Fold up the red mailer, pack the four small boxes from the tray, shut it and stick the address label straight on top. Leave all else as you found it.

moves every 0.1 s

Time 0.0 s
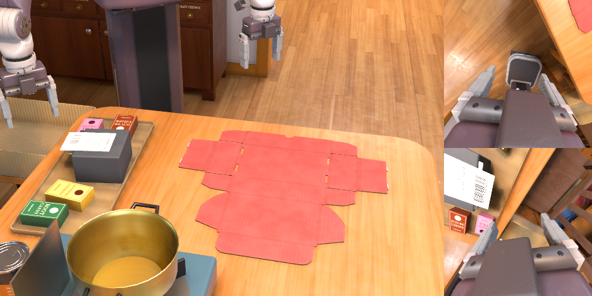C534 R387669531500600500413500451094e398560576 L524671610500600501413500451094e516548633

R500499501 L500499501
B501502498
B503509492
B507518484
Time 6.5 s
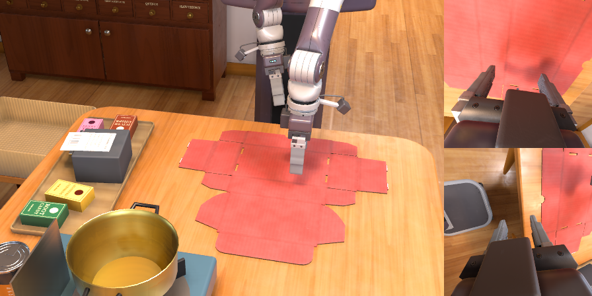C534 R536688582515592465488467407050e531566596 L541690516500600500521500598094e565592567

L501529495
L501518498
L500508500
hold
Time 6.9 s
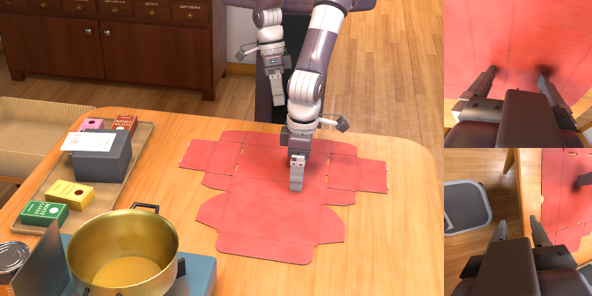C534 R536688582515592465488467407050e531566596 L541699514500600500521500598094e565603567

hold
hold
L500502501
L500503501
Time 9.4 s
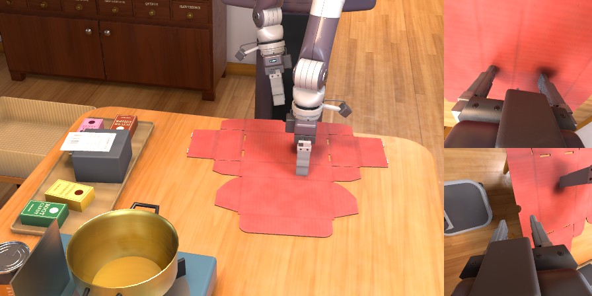C534 R536688582515592465488466407050e531566596 L546699529500600501514499599094e565588569

hold
hold
L501504501
L501504502
L501505508499502500500
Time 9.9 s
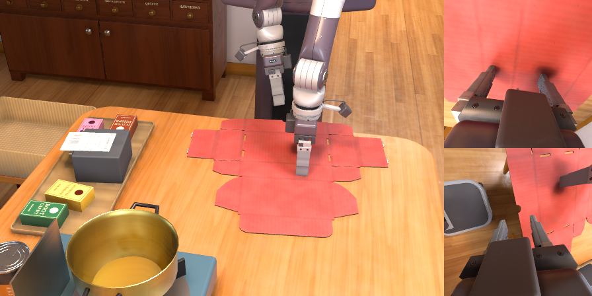C534 R536688582515592465488467407050e530566596 L546699529500600501514499599094e565588569

L501505514499503500500
L502505515500503500500
L501505511
L501505508499501500500
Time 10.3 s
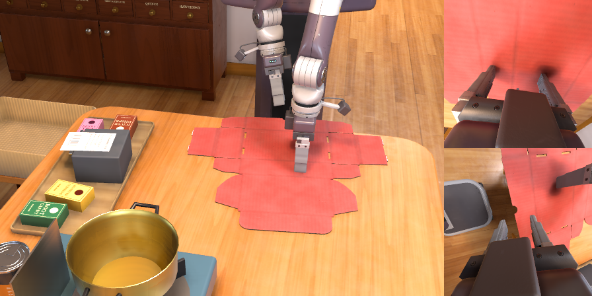C534 R536688582515592465488467407050e530566596 L546699533500600501518499598093e564586570

hold
hold
hold
R499510496497501505500
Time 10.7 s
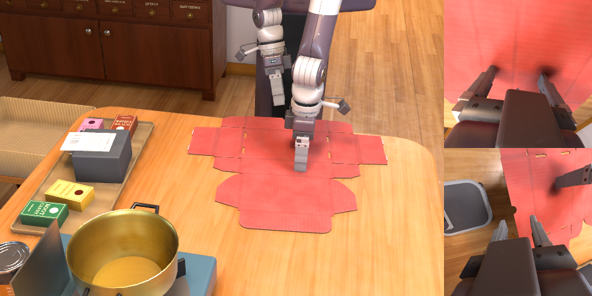C534 R536688582515592465488466407050e531566596 L546699533500600501518499598093e564585570

R497521491495503511500
R496526488494504514500
R496524488494504513500
R497515488496503508500
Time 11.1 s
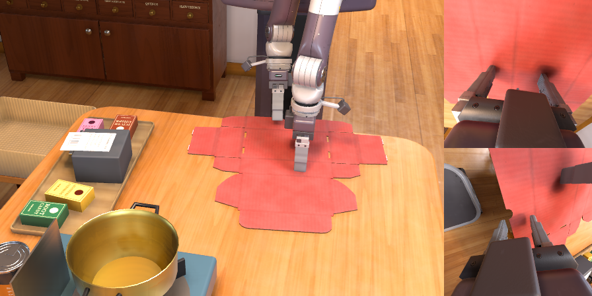C534 R535698577498591458490458410050e540577596 L546699533500600501518499598093e564585570

R498503486
R498489490499500501500
R499478493
R500474490
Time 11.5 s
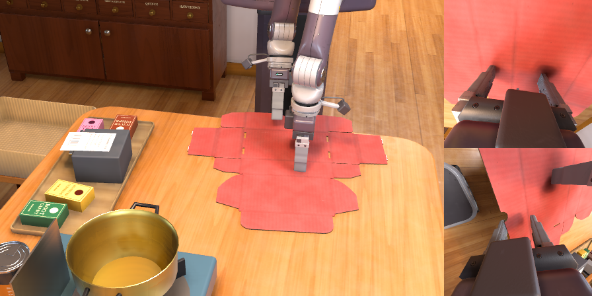C534 R534694573495590457491457410051e539574595 L546699533500600500518499598093e564585570

R499474485
R499477480
R499481478
R498487474497500500500
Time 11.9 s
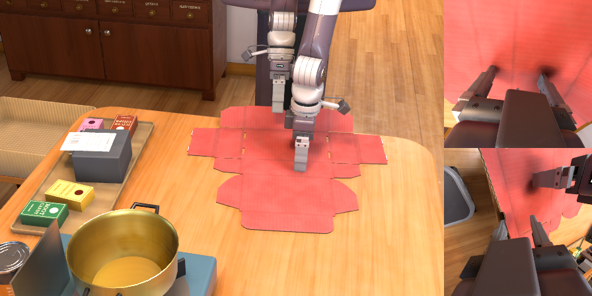C534 R533685566495590457491457410051e535565595 L546699533500600500518500598093e564585570

R498492473
R498498473496501500500
R498503473496501500500
R497509475495500500500
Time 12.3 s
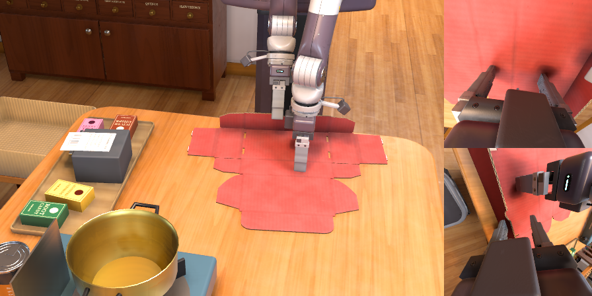C534 R532685555495589454490454412050e532565591 L546699533500600500518500598093e564585570

R498509480494500499500
R499496499495500492500
R500481518497501485500
R497473527501506482500
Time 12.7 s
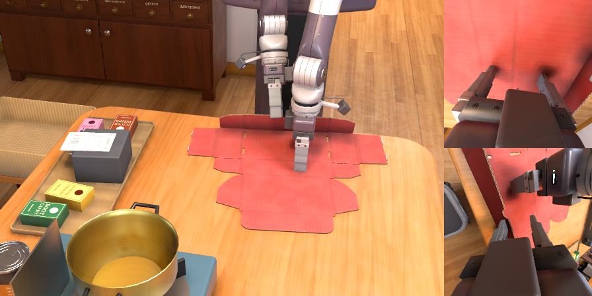C534 R532682557507586450483451414050e527565592 L546699533500600501518499598093e564585570

R492474527505512482460
R486484523510520486460
R481496520514526490461
R478502518517530493500
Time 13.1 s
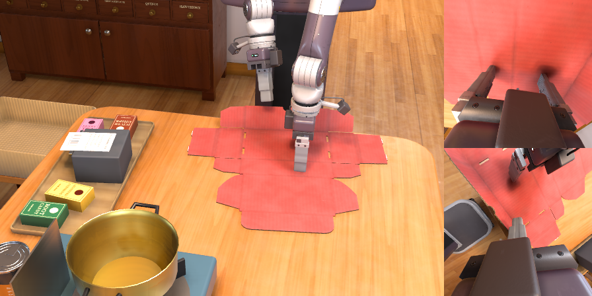C534 R525677566509591460449470419000e519556595 L546699533500600501518499598093e564585570

R478502517518530494500
R478502518518531495500
R478501517517531497500
R478502518517532498500
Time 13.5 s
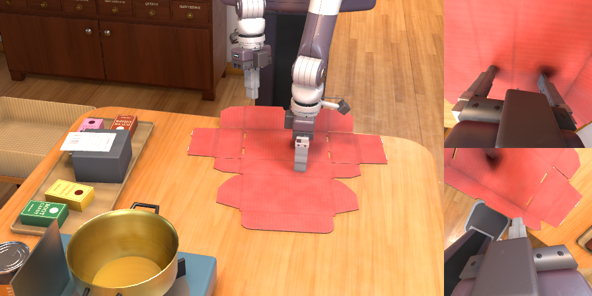C534 R516678573502598482417492445000e514553594 L546699533500600501518499598093e564585570

R478502518517533499500
R478502517517532500500e484501494
R478502517517532500500e483504493
R477502518516531502500e482506492
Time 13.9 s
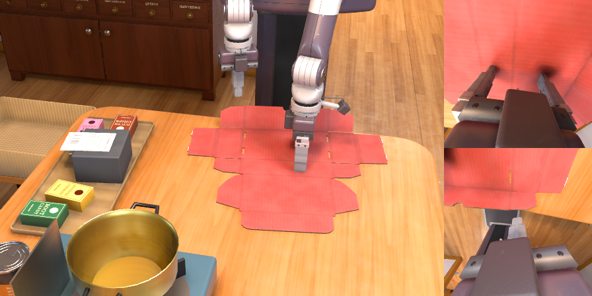C534 R508679579500600503402501483000e507553591 L546699533500600501518499598093e564585570

R480501516515529502500e483506492
R487501511510518502500e489505494
R496500504504507501500e496502498
hold
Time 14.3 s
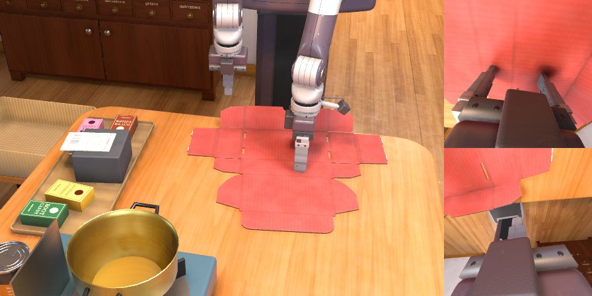C534 R502679583501598517401499511000e502555589 L546699533500600501518499598093e564585570

hold
R500510499
R499520497500499500500
R498525496500499499500
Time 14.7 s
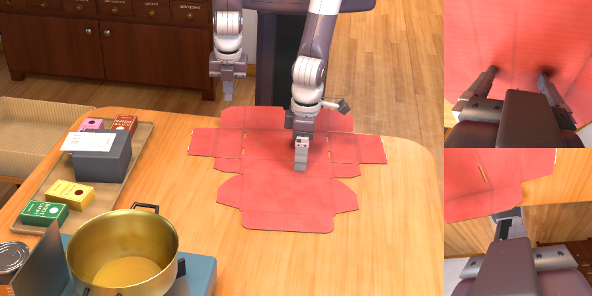C534 R502685582501598518401499510000e502559587 L546699533500600501518499598094e564585570

R498522494
R497514484501499500500
R495503473503499500500
R493498472
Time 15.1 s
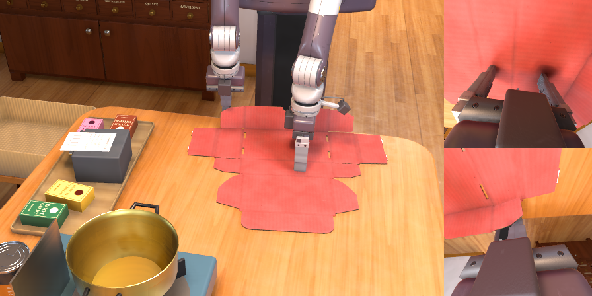C534 R500689574502598521400500509000e500567583 L546699533500600501518499598093e564585570

R494498474
R502499476498500498500
R511499475497501496500
R519499479497501495500
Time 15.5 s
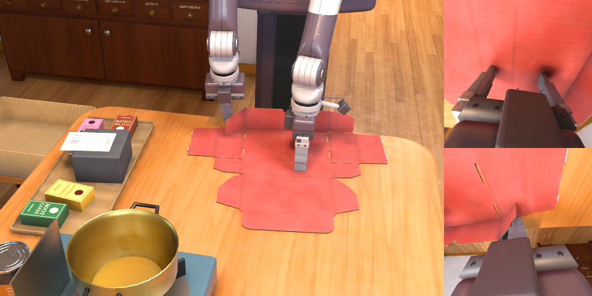C534 R501689565505598519400503509000e500569581 L546699533500600501518499598094e564585570

R524499484496501494500
R524499489495501494500
R524499493495501493500
R525499497495501494500
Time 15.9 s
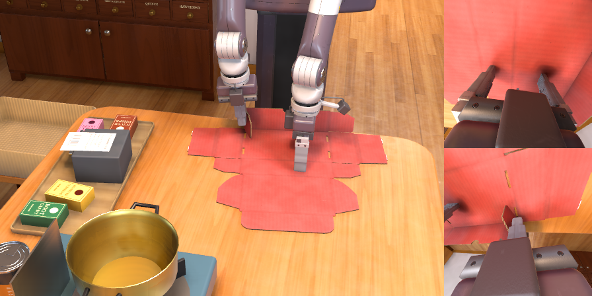C534 R512689560515598513401513510000e503570581 L546699533500600501518499598094e564585570

R526499502496501495500
R526500513497500497500
R522496518497500499540
R506480504497500502540
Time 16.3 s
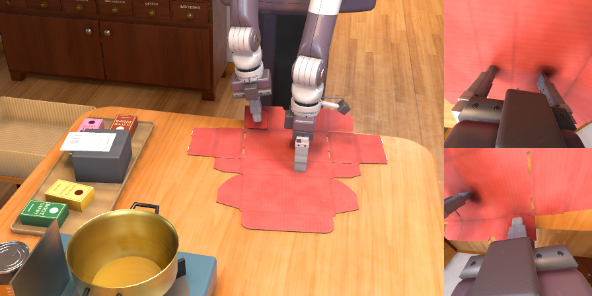C534 R521688564517598508402516510012e509567583 L546699533500600501518499598094e564585570

R489466483496500504540
R475474464495500505540
R468493454496501506540
R467507448496501506526
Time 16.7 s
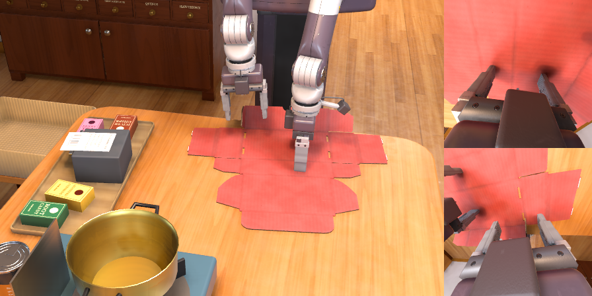C534 R511680549510599502401510509093e506562583 L546699533500600501518499598094e564585570

R470515447497500504500
R476524447498500503500
R482527452
R490519470
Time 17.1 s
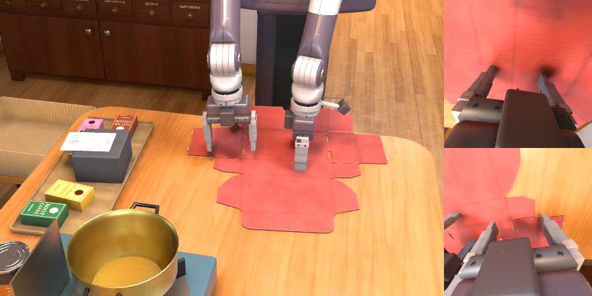C534 R502690528507600500401507509094e501579575 L546699533500600501518499598094e564585570

R495507490
hold
hold
R500499500
hold
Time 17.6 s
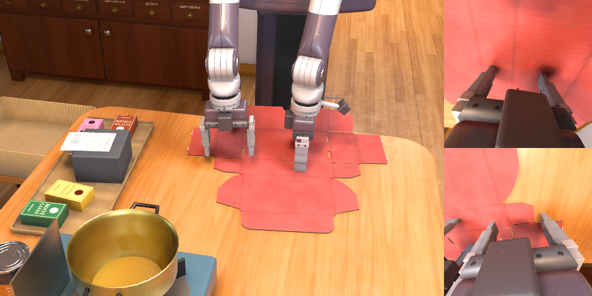C534 R502691527507600499401507509094e500582574 L546699533500600501518499598094e564585570

R501506500
R501518499 L502506503
R501522499
R502517500
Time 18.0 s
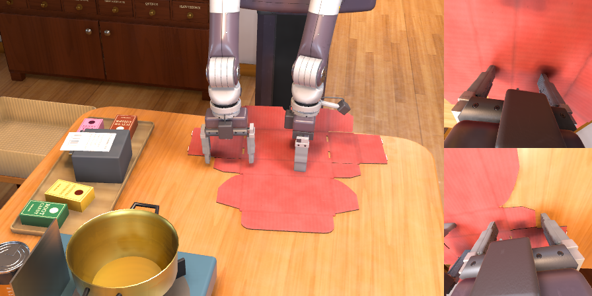C534 R502697526507600500401507509094e500588574 L546699533500600501518499598094e564585570

R502509500
hold
hold
R507502500
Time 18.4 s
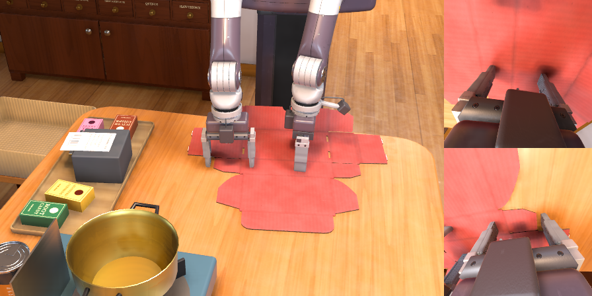C534 R502698526506600499401506509094e501590573 L546699533500600501518499598093e564585570

R512501500
R512500500
R507499500
R506494500
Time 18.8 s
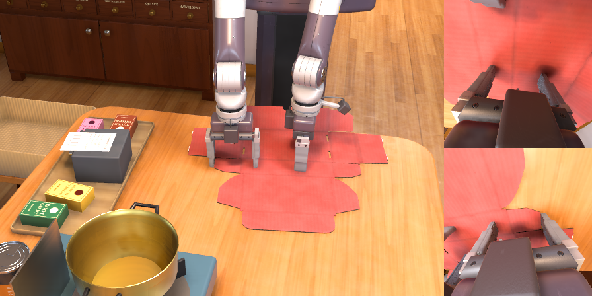C534 R505698526505600499401505509094e503590573 L546699533500600501518499598094e564585570

R507489500 L500507502
R508487500
R510487500
R511488500
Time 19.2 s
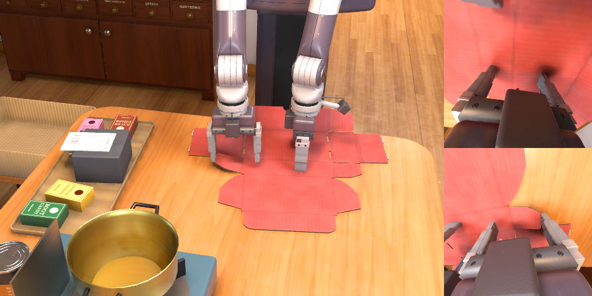C534 R506693526505600499401505509094e503585574 L546699533501600501518499598094e564585570

R510490500500501497500 L500507502
R498494501500501493500
R486500503499500488500
R484506502499500486500
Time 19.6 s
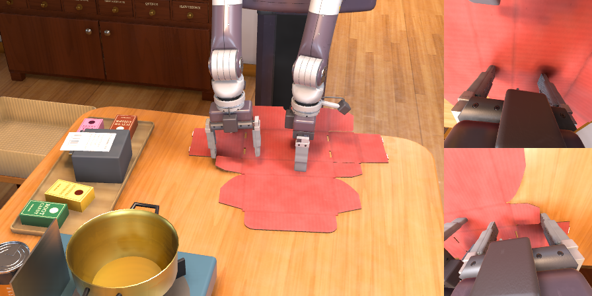C534 R504691526513599499401513509094e500583574 L546699534500600501518499598094e564585570

R490509501499501486500
R497507501499501491500
hold
hold
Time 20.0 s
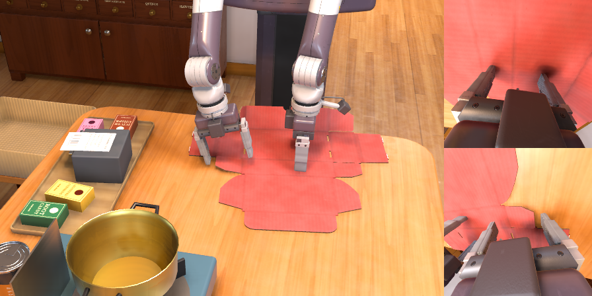C534 R502694526526597497404526509094e493587574 L546699534500600501518499598094e564585570

hold
R503502500500499498500 L501506502
R506504499500498496500 L501505502
R509503499500499496500
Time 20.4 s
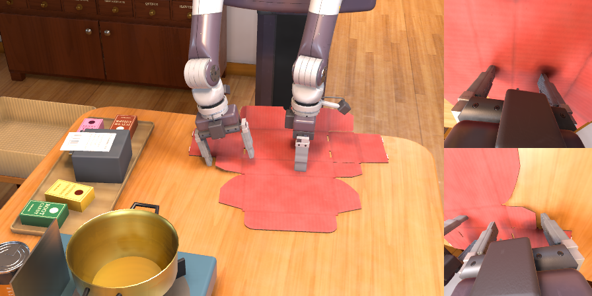C534 R503695526528596498404529508094e493589574 L546699534500600501518499598094e564585570

R511498499499500496500
R510488500499500493500
R507476500499500489500
R509474501499500490500
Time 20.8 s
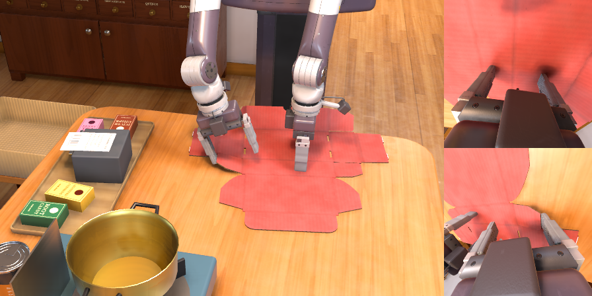C534 R506690526537593497408538508094e492586575 L546699534501600501518499598094e564585570

R510478500500500494491
R513483499
R517488499500500499478
R520496499
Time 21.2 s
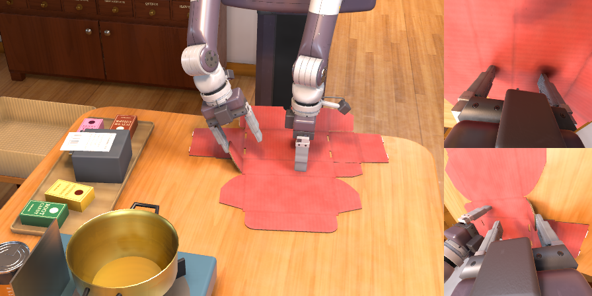C534 R511683525542591496410542507070e494581576 L546699534500600501518499598094e564585570

R521503499500500500485
R521509499
R520512498500500500485
R518515499
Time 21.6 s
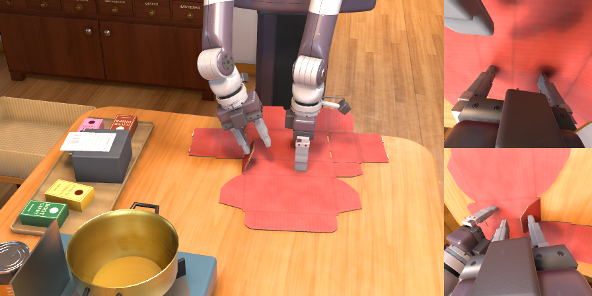C534 R520686525542591497410542508041e499584575 L546699534500600501518499598094e564585570

R516517499499500500484
R513519500
R508516500
R498498505500500504500
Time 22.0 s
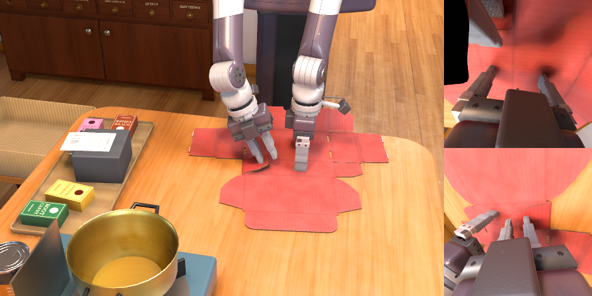C534 R525693524542591496410542507025e502590574 L546699534500600501518499598094e564585570

R490479509501500509500 L502501501499498500500
R487476514501500510500 L511482500499487501500
R488484518501500509500 L520460499499476501460
R490488521501500508500 L525452502500469500460
